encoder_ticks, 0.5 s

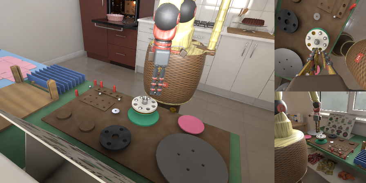R joints -3 4 39 113 0 24 69, 441 25 145, 0 0 -100, -91 -41 0, 15. Torso joints 251. Camera 998 178 483, -78 -33 -53, -43 90 7
2009,2090,2492,3329,2049,2325,2836,15,251

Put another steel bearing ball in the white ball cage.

2008,2138,2505,3321,2058,2272,2830,12,251
